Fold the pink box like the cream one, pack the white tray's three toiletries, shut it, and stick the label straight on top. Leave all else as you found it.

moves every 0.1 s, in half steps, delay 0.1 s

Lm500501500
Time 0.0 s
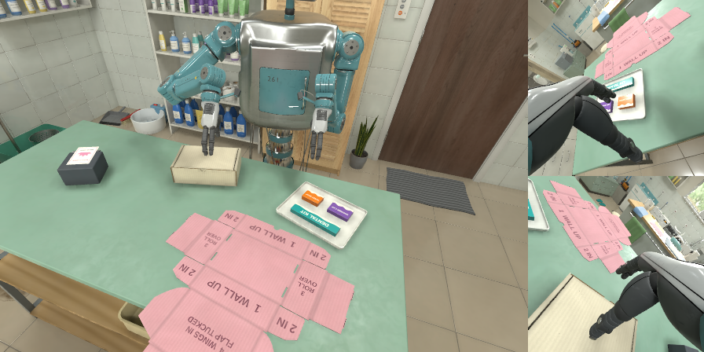C539 R463631457500600500488500401096t515488623i521606624m504606625e414612524 L553636462500600500512500599096t515512623i521394624m504394625e584643523

R517498491500488500500t500506501i500494501m500494500 L506496485498516499500t500494501i500506501m500506500e529496477
R541492479499470502500t500511501i500489501m500488500 L514490462497540501500t500489501i500511501m500512500e573486442
R559490468496460503500t500511501i500488501m500488500 L524486449497556501500t500488501i500512501m500512500e604474427
R562490466496456503500t500512500i500488500m500488500 L527482451497560501500t500487500i500512500m500512500e598466438
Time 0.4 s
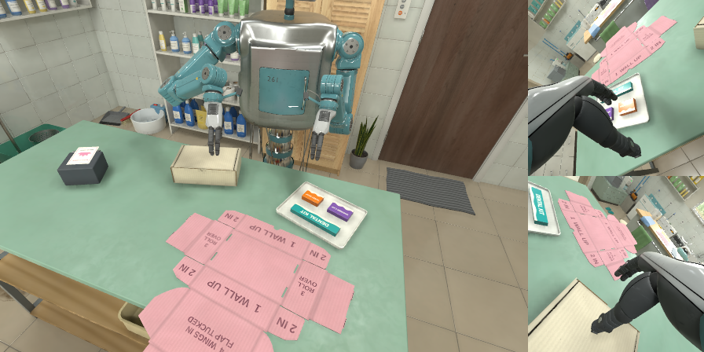C539 R467631455499600500498500400091t515494624i521599626m504600625e416612521 L554635458501600499526501597090t515506624i521401626m504400625e591641518

R561488468497456501500t500512500i500489500m500488500 L527480455496562500500t500488500i500511500m500512500
R561488468497456501500t500512500i500489500m500488500 L525482455496562500500t500488500i500511500m500512500
R561490468497456501500t500512500i500489500m500488500 L524484452497560501500t500488500i500511500m500512500
R561490468497458501500t500511500i500489500m500488500 L524482452497560501500t500489500i500511500m500512500
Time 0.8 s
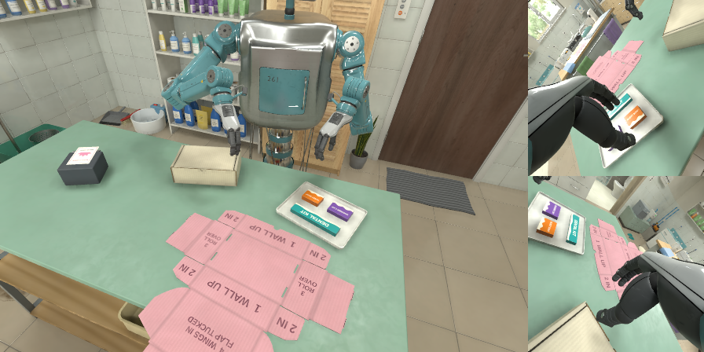C539 R482628447498600497535498406057t515510624i521582626m504583625e421612512 L561631446500600496570502572057t515489624i521418626m504417625e607634506

R561488468497458501500t500510500i500488500m500488500 L523482451496560500500t500490500i500512500m500512500e538454448
R561488468496456503500t500509500i500489500m500489500 L523484451496560500500t500491500i500511500m500511500e539448446
R561490468496456503500t500509500i500494500m500495500 L524484452496560500500t500492500i500506500m500505500
R560490469497456501500t500503500i500496500m500496500 L524482452496562500500t500497500i500504500m500503500e519440444
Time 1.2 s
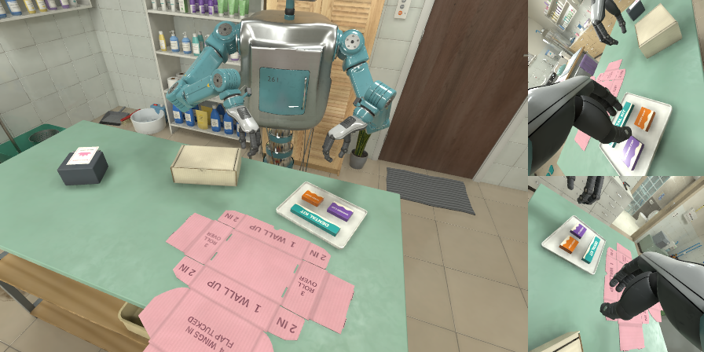C539 R496626440498600494563497422031t515522625i521568626m504568625e429609502 L566628436498600494594504534030t515477625i521432626m504432625e616624495

R560488469497456501500t500504500 L524484452496562500500e516430442
R561488468497456501500t500503499i500496499m500497499 L525484450497560501500t500493498i500506498m500504499e511424442
R561490468497458501500t501511498i500493498m500496499 L524484452497560501500t500498500i500500499m500501500e501418441
R560490467496458503500t500501500i500501500m500501500 L523484451496560500500i500499500e492410441
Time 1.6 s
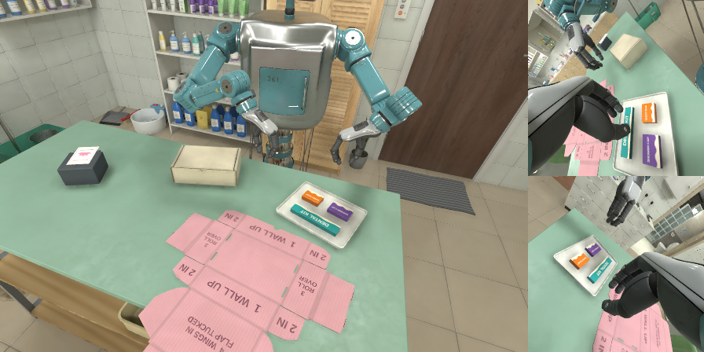C539 R509623433499600493585497447022t515528624i521564625m504565625e439605493 L571624425495600494599504489021t515472624i521437625m504435625e619610482

R543492476497468501500 L519488462497544498500e489430457
R519496490498484499500m500502501 L511494483498520499500e494468483
hold
Rt500499500
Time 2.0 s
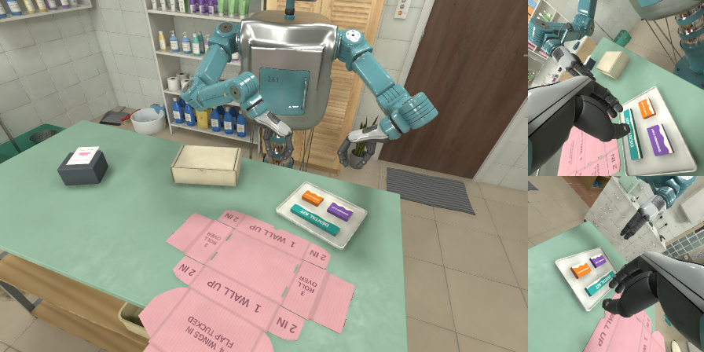C539 R517622429500600491593497464022t515529624i521566625m504566625e447601487 L574622419493600494593504463023t515473624i521434625m504434625e617596473

hold
L501502498 B499504497
R500500500 B497514489
B494527479
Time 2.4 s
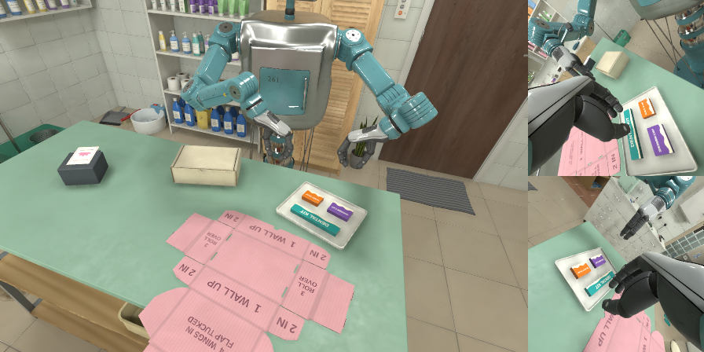C539 R516622429500600491593496463023t515528624i521566625m504566626e448601488 L574622419494600494593504463023t515473625i521434625m504434625e617596473

B491539471
B490548463
B489555458
B488558455
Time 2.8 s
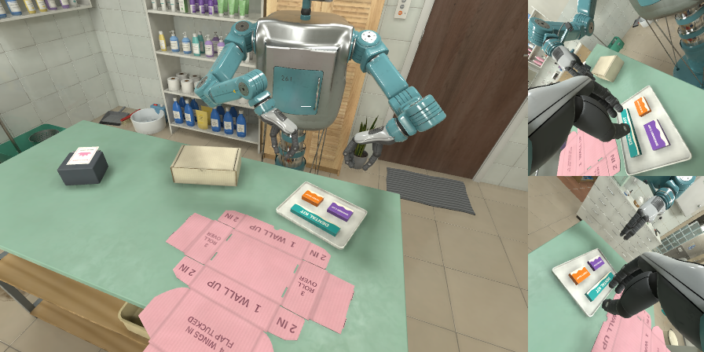C539 R522622433499600491589496454023t515528624i521566625m504566626e458601496 L579622417493600494589504454023t515473625i521434625m504434625e626596467

B488558455
B489554458
B490548463
B492538470
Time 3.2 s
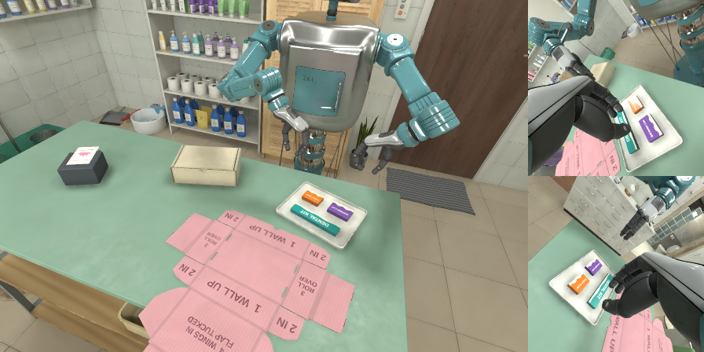C539 R531622436498600491582497443023t515528624i521566625m504566626e476601508 L585622413492600495582504442023t515473625i521434625m504434625e638596456

B494527479
B497514489
hold
hold
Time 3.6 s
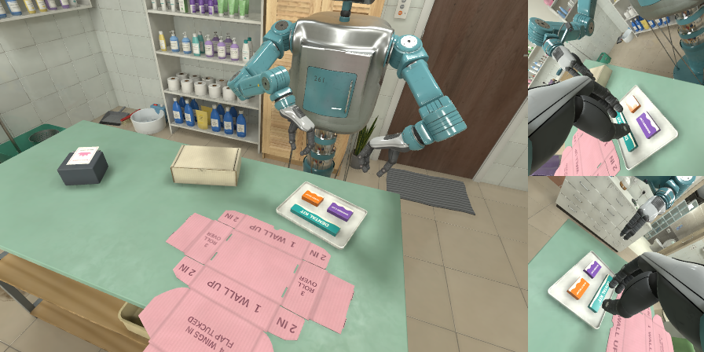C539 R535622437497600491578497438023t515528624i521566625m504566626e485601513 L587622411492600496578504438023t515473625i521434625m504434625e644596450

hold
hold
hold
hold
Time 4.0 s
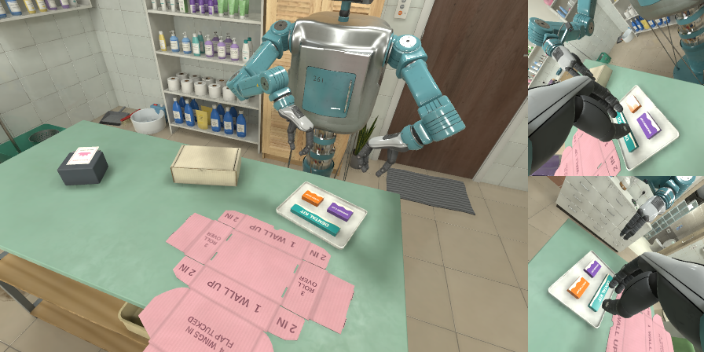C539 R534622437497600491579497438023t515528624i521566625m504566626e485601513 L587622411492600496578504438023t515473625i521434625m504434625e643596450

hold
R500504500 L500504500
R500516500e501520498 L500516500e497520498
R498532499e501540494 L498532499e495542497
R499546497e499552493 L498546499e496556495
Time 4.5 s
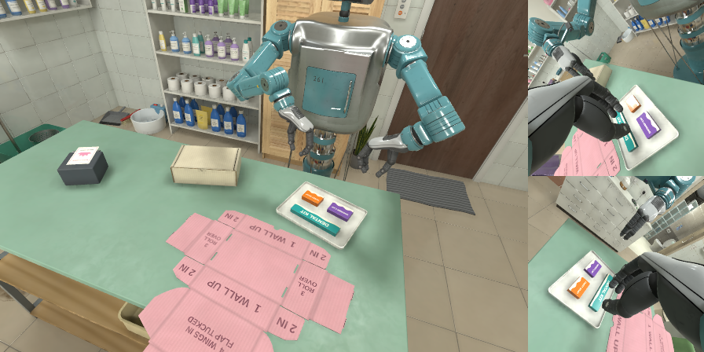C539 R534623437497600491579497438023t515528624i521566625m504566626e485602513 L587623411492600495578504438023t515473625i521434625m504434625e643598450

R499552497e498556495 L499552497e497558496
R500548500e497554494 L500548500e498554495
R500544500e495550493 L500544500503500499500e501552494
R500542500503500499500e493548492 L500542500e502552492
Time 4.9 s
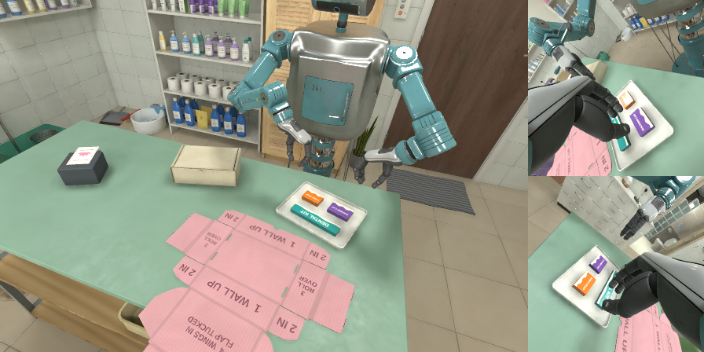C539 R534634437498600491579497438023t515528624i521566625m504566626e485614512 L586634411492600496578504438023t515473625i521434625m504434625e643610450

R500542500e493550492 L500542500500500500500e502554492
R500540500500500500500e493550492 L500540500e504554493
R500538500e493550492 L502540501e502552492
R500538500e493550492 L500540500e504552493
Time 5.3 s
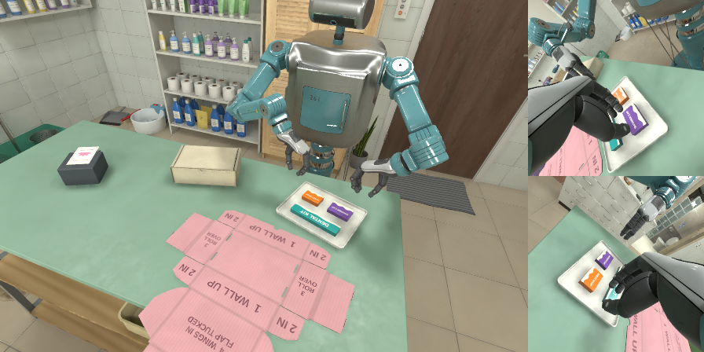C539 R534643437498600492579497438023t515528624i521566625m504566626e483625510 L586643411492600496578504438023t515473625i521434625m504434625e643622448

R500538500e491550491 L500540500e504552493
R500534500e490546490 L500532500e503550490
R499520502e491536488 L502518501e503540490
R501506503499500502500 L502504501499500502500
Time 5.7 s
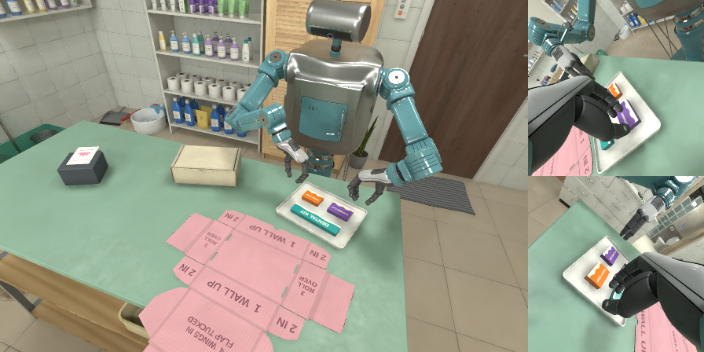C539 R534652437498600492579497438023t515528624i521566625m504566626e482636508 L587652411492600496578504438023t515473625i521434625m504434625e644633446

hold
hold
R500504500501500498500
L498504499
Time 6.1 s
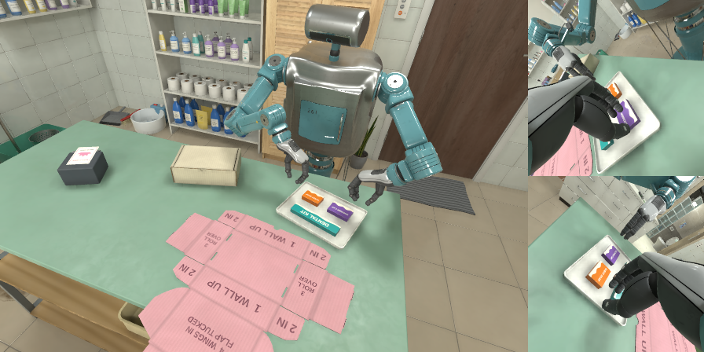C539 R534652437497600491579497438023t515528624i521566625m504566626e481638507 L587652411491600496578504438023t515473625i521434625m504434625e645635446

R499506497 L496506491
R494524490 L480524457e486468481
R492544482 L470544426498500499500e466450470
R494550483 L475550426e453460474
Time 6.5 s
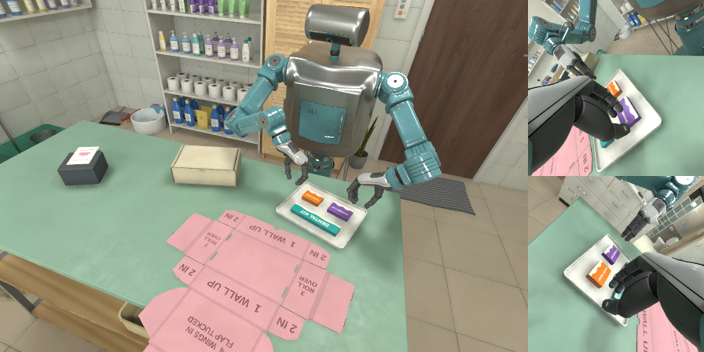C539 R534654436498600491579497438023t515528624i521566625m504566626e481638508 L585654407491600496578504438023t515473625i521434625m504434625e643632444

R497544489498500499500 L481544448498500499500
R498538495 L489538474
R498534499 L498534492
R500528500 L501532498
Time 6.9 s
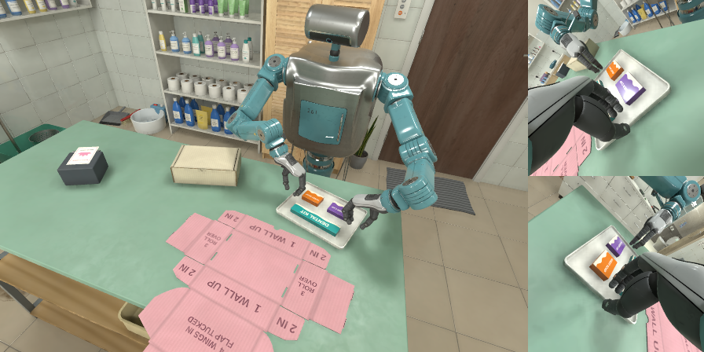C539 R533664434498600491579496438023t515528624i521566625m504566626e483642510 L581664396492600496578503438023t515473625i521434625m504434625e634626440

R500524500 L500524500
R500514500 L500514500
R499506502
hold
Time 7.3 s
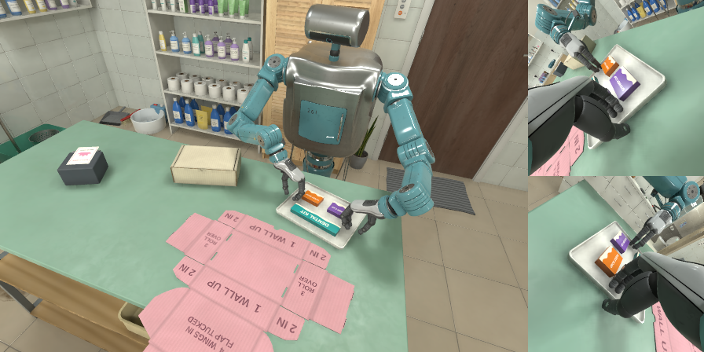C539 R533668434498600491578496438023t515528624i521566625m504566626e483644511 L581668396492600495578503438023t515473625i521435625m504434625e634628441

Li500499500
Rt500503500i500496500m500496500 Lt500496500i500502500m500504500
Rt500505500i500495500m500494500 Lt500494500i500504500m500505500
Ri500494500m500494500 Lm500505500
Rt500504500i500493499m500494499 Lt500495500i500505500m500505500
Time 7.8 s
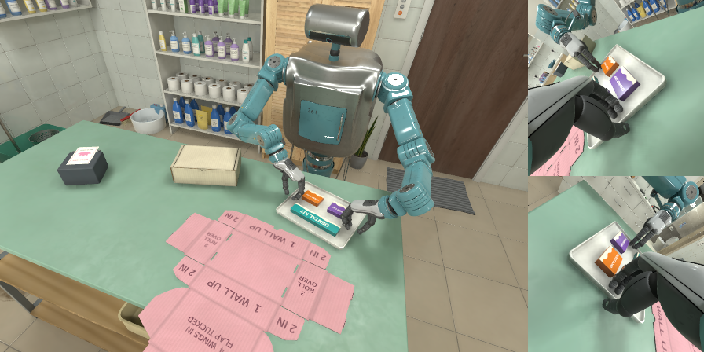C539 R533668434498600490578495438019t515530624i521565626m504563626e483644511 L581668396492600495578504438019t515470625i521435625m504437625e634628441

Rt500504500i500493499m500494499 Lt500495500i500505500m500505500
Rt500504500i500494500m500494500 Lt500495500i500505500m500505500
R498504499t500504500i500495500m500495500 Lt500500499i500506500m500506500
Rt500504500i500494500m500495500 Li500507500m500506500
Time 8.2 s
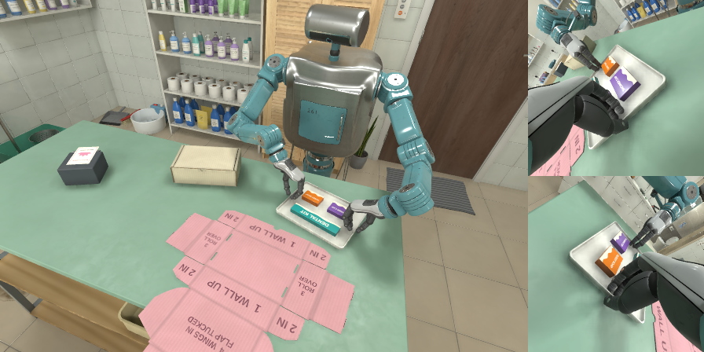C539 R533668434499600490578495438007t515535624i521558626m504556625e483644511 L581668396492600495578504438009t515465625i521439626m504443626e634628441

Rt500504500i500493499m500500499 Li500508499
Rt500504500m500501499 Li500509499
Rt500501499i500498499m500498499 Lt500495499i500505498m500502499
Rt501508497i499493497m500494498 Lt501488497i499508496m500504498
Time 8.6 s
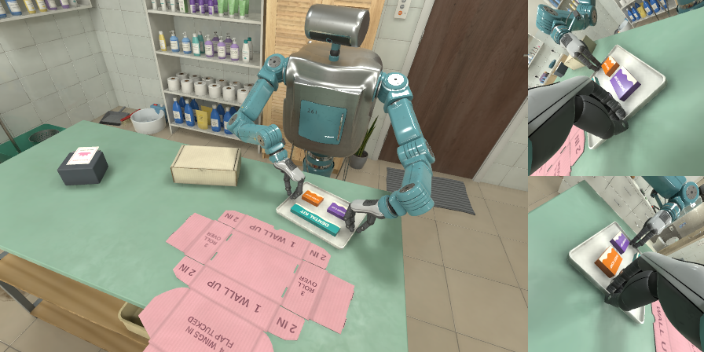C539 R533668434499600490579495438001t515539625i521554626m504555625e483644511 L581668396492600495578504438004t515466624i521445626m504449626e634628441

Rt501515494i499489495m500492497 Lt502481494i499511495m500506497
Rt502519493i499487495m501492497 Lm500506496
Lt502483494m501507496
Ri499488495 Lm501508496
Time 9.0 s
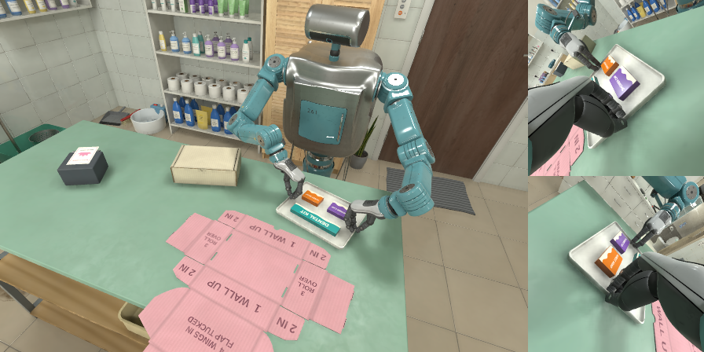C539 R533668434498600490579495438000t515540624i521553625m504553625e483644511 L581668396492600495578503438000t515463624i521450624m504450625e634628441

hold
Rm500492496 L500504500
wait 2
L500502500
R497500501 L500498500
R497494501 L500492500
R497484501 L500484500
R500474500 L501474498
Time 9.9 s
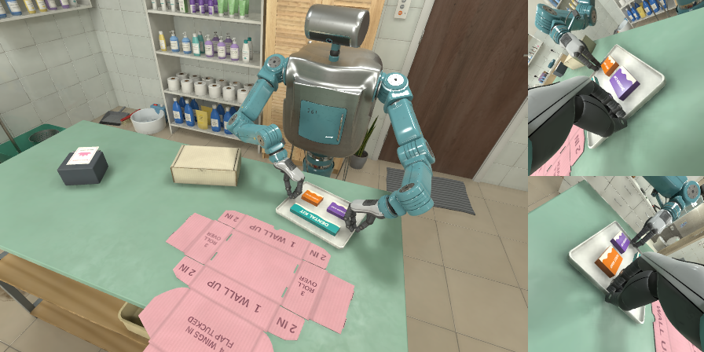C539 R533667434498600491579496438000t516540624i521552625m504553626e483644511 L581667396492600495578503438000t515462624i521450625m504449625e634628441

R500468500 L501468498
R500470500 L500470500
R500482500 L502482501
hold
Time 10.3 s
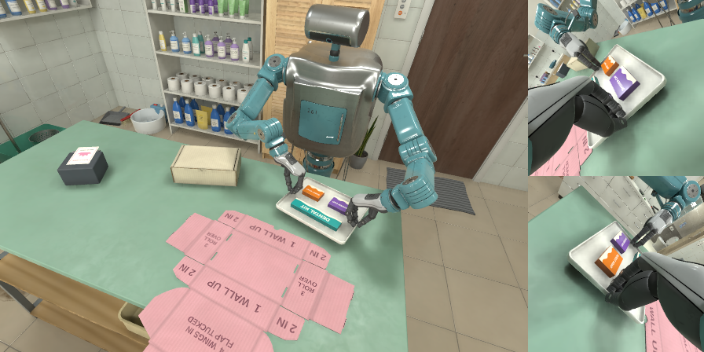C539 R533662434498600491579496438000t516540624i521552625m504553626e482641509 L581662396492600495578503438000t515462624i521449625m504449625e634626440

hold
R497498501 L498500499
R495492502 L496492500
R489484499 L492484502500498500500
R477472496500496500500 L483472502500496500500
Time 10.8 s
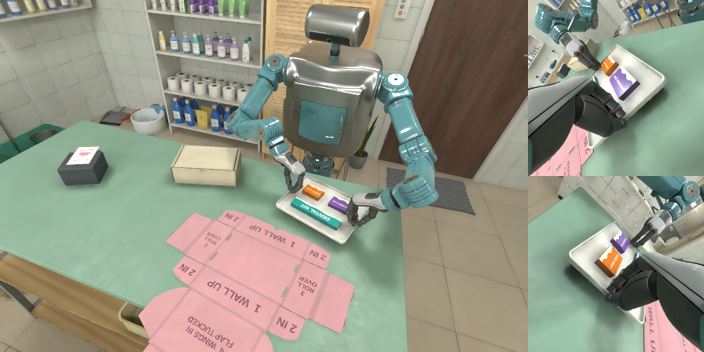C539 R533661434498600491579496438000t516540624i521552625m504553626e482641509 L581661396492600495578503438000t515462624i521449625m504449625e634626440

R463464493500492500500 L473464503500494500500
R444460490500490500500 L459460504500490500500
R432460487500490500500 L446460507500488500500
R418464482500488500500 L436462508500486500500
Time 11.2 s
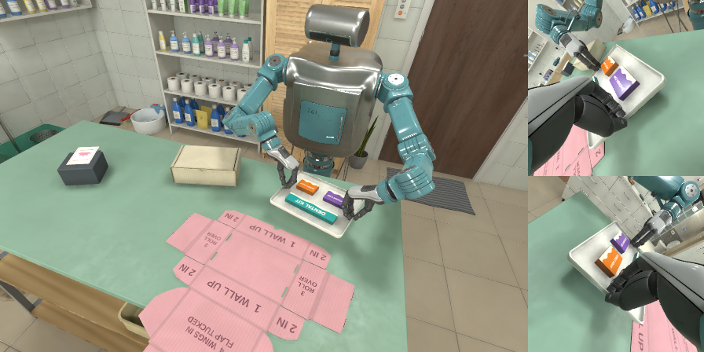C539 R525654432499600491582496442000t516540624i521553625m504553626e479636508 L575654396493600495581503442000t515462624i521449625m504449625e631624439

R409470482502484501500 L431470510500484500500
R409478482500484500500 L428478510500484500500
R414486482499486502500 L431486510500484500500
R425492483499488502500 L439492507499486502500
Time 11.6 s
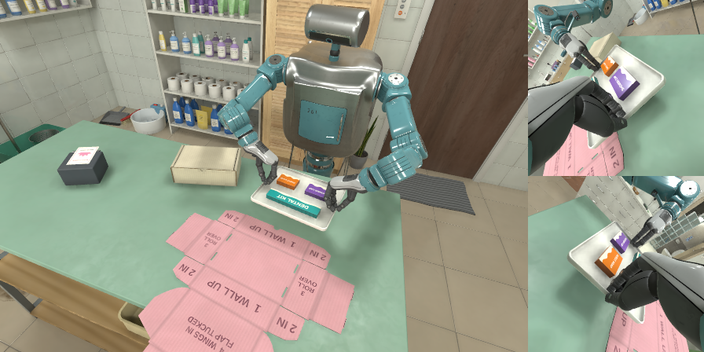C539 R507647428500600491587496452000t516540624i521553625m504553626e475627506 L560647398493600494587503451000t515462624i521449625m504449625e623621439

R439494487500490500500 L451496505499488502500
R457496490500492500500 L466498504500492500500
R473498494 L477498504500494500500
R488500498 L490500501
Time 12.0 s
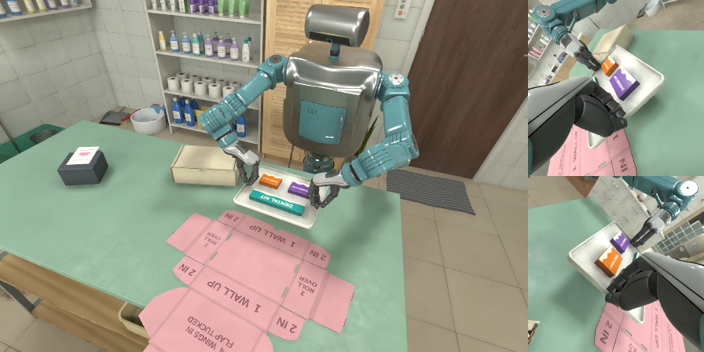C539 R493646425501600491591495459000t516540624i521553625m504553626e475620503 L549646399494600494591503458000t515462624i521449625m504449625e617620439

hold
hold
L500500500
B500499500
Lt501483494i499508497m501509495 B502495500
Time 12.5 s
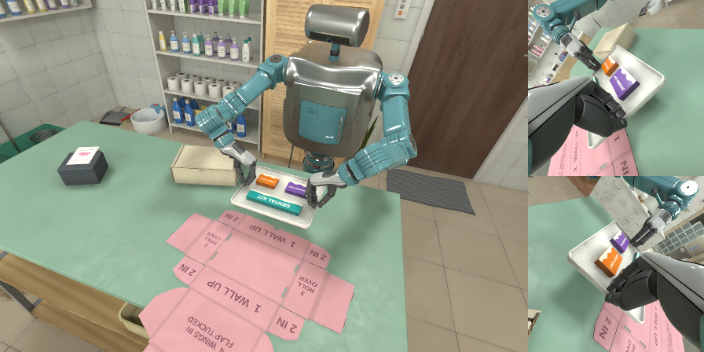C539 R492646425501600490591495459000t515540624i521552625m504553626e475620503 L548646400493600494591503459000t515462624i521449625m504449625e616620439

B504488500
B507479500
R497498501 B510470499
B513463499
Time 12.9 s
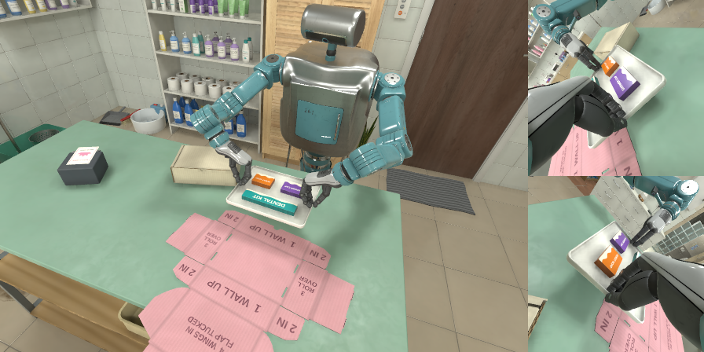C539 R487646425500600491591496459000t515540624i521552625m504553626e469620503 L543646400493600494591504459000t515462624i521449625m505449625e611620440

B515456499
B516450499
B518445499
B520442499
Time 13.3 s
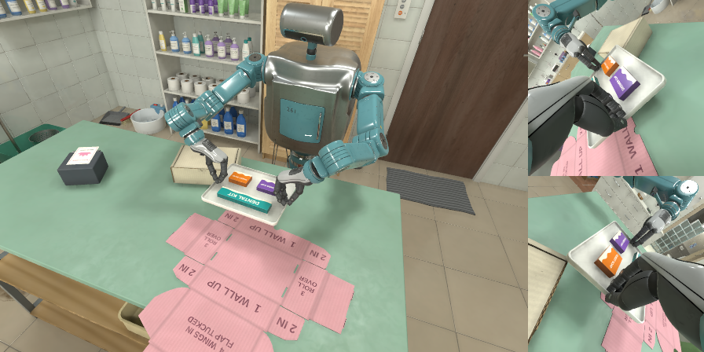C539 R466646427500600491591496459000t515540624i521552625m504553626e449619505 L522646402493600494591504459000t515462624i521449625m505449625e590620442

B521439499
B521437499
B521436499
B521437499
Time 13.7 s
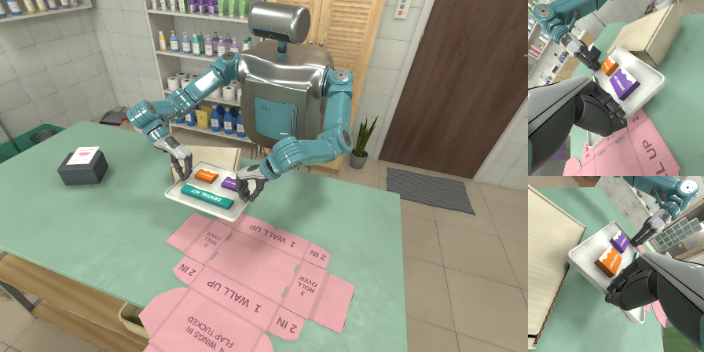C539 R437646430501600490591496459000t515540624i521552625m504553626e420620508 L492646405493600494591503459000t515462624i521449625m505449625e561620444

R500500500 B520439499
B519442499
B518446499
B517451499
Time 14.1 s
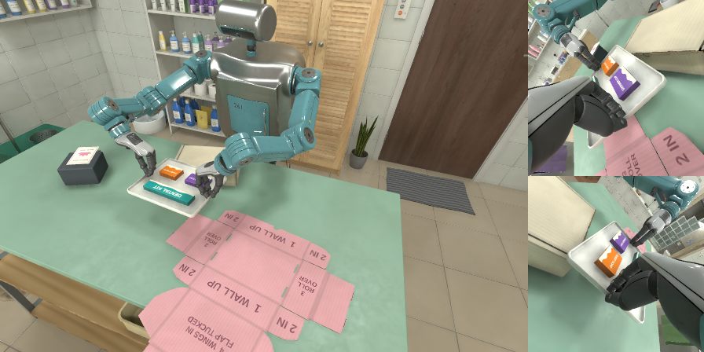C539 R407646434501600490591495458000t515540624i521552625m504553626e391620512 L463646408493600494591503458000t515462624i521449625m505449625e532620447

B514457499
B512464499
B509472499
B507480499
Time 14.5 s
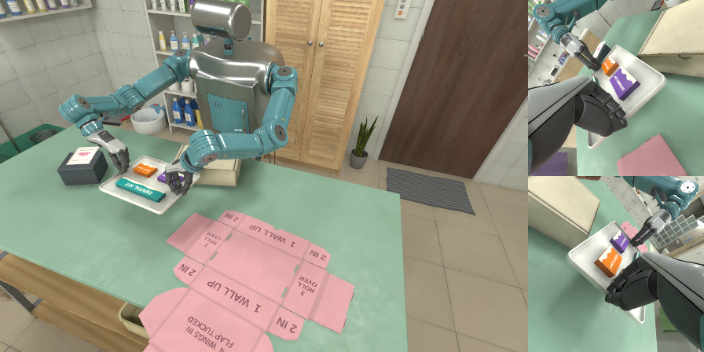C539 R386646436501600490591495458000t515540624i521552625m504553626e370620514 L442646411494600494591503458000t515462624i521449625m505449625e510620449

B504488500
hold
hold
Lt501483493i500507497
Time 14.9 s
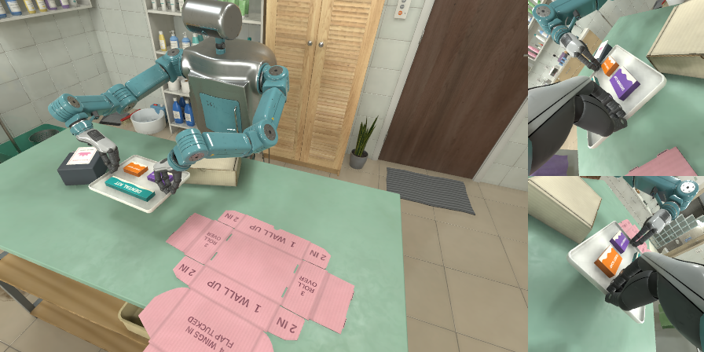C539 R379646437501600490591495458000t515540624i521552625m504553626e364620515 L435646411494600494591503458000t515462624i521449625m505449625e504620450

hold
hold
hold
R499508497 L501508498
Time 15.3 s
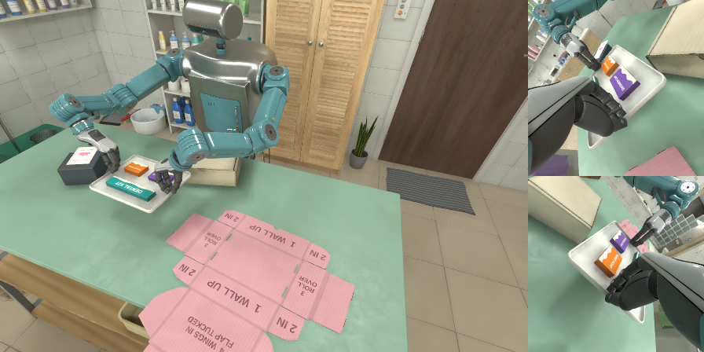C539 R380646437501600490591495458000t515540624i521552625m504553626e364620515 L436646411493600494591503458000t515462624i522449625m505449626e504620450

R497518496501500503500 L498518495
R498536495t501518492i500489495 L497536494
R497548494 L498548495m500510494
R496558495 L498556495
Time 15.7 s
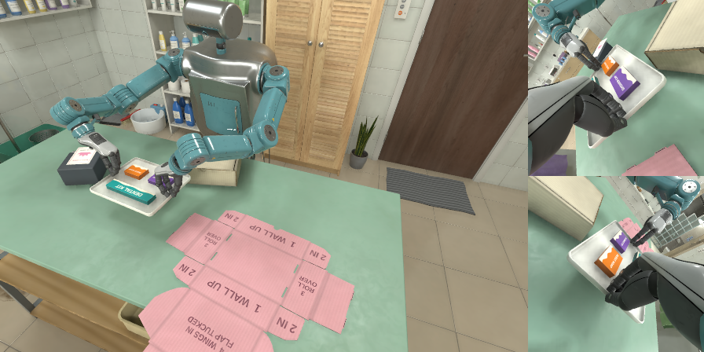C539 R380650436499600491591497458000t515540624i521552625m504553626e365621515 L435650410493600494591503458000t515462624i522449625m505449626e504621451

R497556496 L498556495
R498552499i498490496 L499550497
R498542499 L501542498
R500532500 L501532498
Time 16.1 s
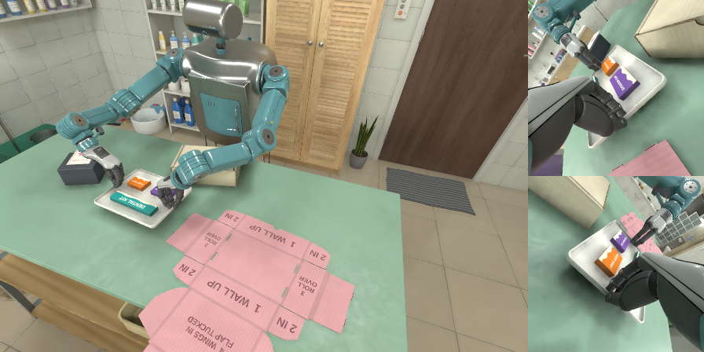C539 R379662435500600491591497458000t516540624i522552625m504553626e367625515 L435662409493600494591504458000t515462624i522449625m505449625e503626452

R500524500 L501524498
R500516500 L500516500
R500510500 L500510500
hold
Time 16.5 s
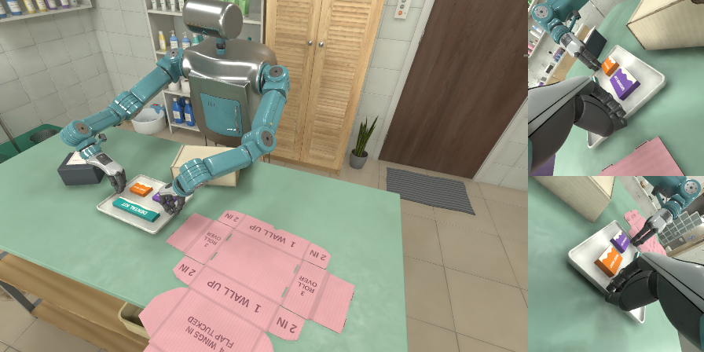C539 R379668435500600491591497458000t516540624i522553625m504553626e368627515 L435668409493600494591503458000t515462624i522449625m505449625e502628453

hold
Rt501509497i499495498m500496498 L500502500t501491497i499503498m500505497
Rt500501500i500501500m500499500 Lt500499500i500500501m500501500
Rt500499500m500501500 Lt500501500i500499500m500499500
Rt500499500i500502500m500502500 Lt500501500i500498500m500498500
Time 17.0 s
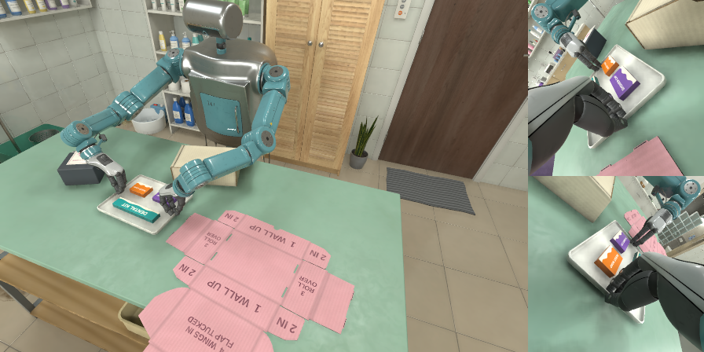C539 R379668435499600491591496458000t515539624i522553625m504553626e368627515 L435668409493600494591504458000t515463624i521448626m505448626e502628453

Rt500498500i500502500m500502500 Lt500502499i500497499m500498499
Rt500498500i500503500m500503500 L500502500t500502500i500497500m500497500
Rt500491500i500511500m500509500 Lt500509500i500488500m500489500
Rt500491500i500515500m500510499 Li500484500m499488500
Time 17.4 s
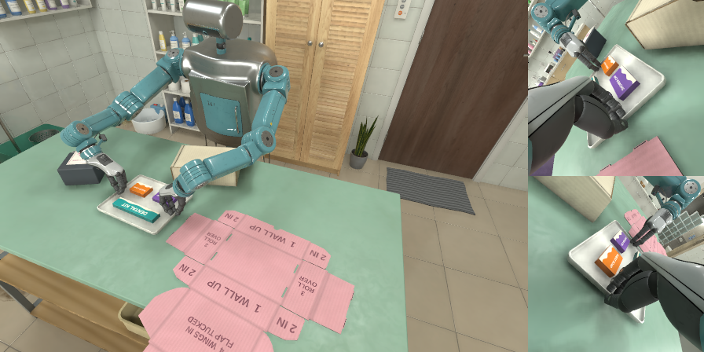C539 R379668435499600491591497458004t515536624i522555625m504557626e368627515 L435668409493600494591503458005t515465624i521446625m505445625e502628453

Ri499516500 Lt500506500i500483500
R500502500i499512500m500504500 Li499488500
hold
Rt500499500i500503501
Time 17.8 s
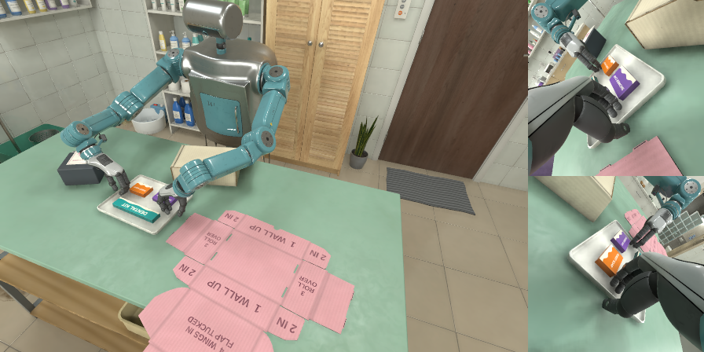C539 R379668435499600491591497458025t515528624i521571624m504566625e368627515 L435668409493600494591503458026t515473624i521428625m505434625e502628453

Ri500501501 Li500504501
R500500500i500499501 Li501507501
Ri500498501
Ri500497501 L500500500i500506500
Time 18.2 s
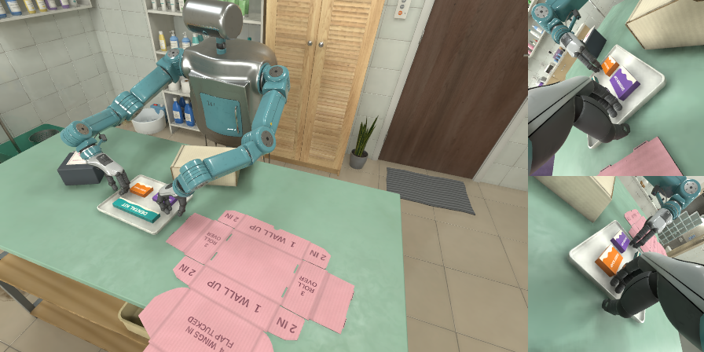C539 R379668435499600491591497458026t515528624i521571625m504566625e368627516 L435668409493600494591504458025t515473624i521431626m504434625e502628453

R500492500i500497500 L500492500
R498476499i501496500 L501476498
R498460499 L501460498i500499500
R500452500 L500452500
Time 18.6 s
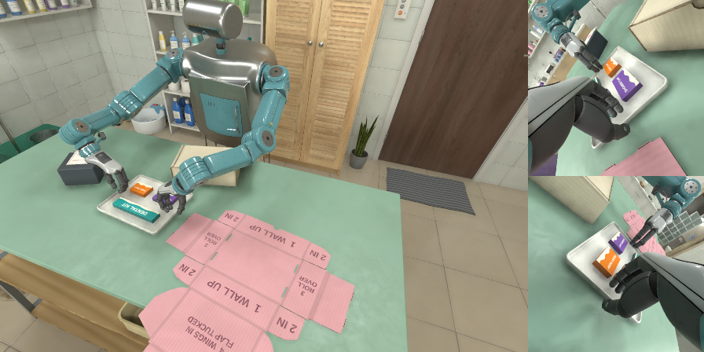C539 R379665435499600491591497458024t515528624i521568626m504566625e367627515 L435665409493600494591503458023t515473624i521435626m504434625e503627453

R500456500500502500500 L500456500500498500500
R497466498498506499500 L502466497500494500500
R491474495498514499500 L503476490501488503500
R485478494499522497500 L504478484500478504500
